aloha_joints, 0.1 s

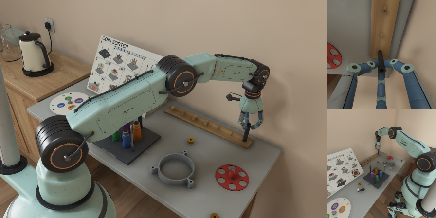R joints 23 60 41 1 67 -1, 633 -290 96, 5 -6 -100, 93 -37 7, 16, tips 0 -15 146, 13 8 147, -15 8 146. Torso joints 280. Base. Camera -310 -558 847, 64 48 -59, 61 -79 1
[0.408, 1.054, 0.718, 0.014, 1.175, -0.024, 0.11, 0.000, -0.015, 0.146, 0.013, 0.008, 0.147, -0.015, 0.008, 0.146, 0.280, 0.000, 0.000, 0.000]

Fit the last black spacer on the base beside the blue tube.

[0.408, 1.054, 0.717, 0.014, 1.176, -0.025, 0.00, 0.000, -0.013, 0.146, 0.008, 0.004, 0.145, -0.011, 0.006, 0.145, 0.280, 0.000, 0.000, 0.000]
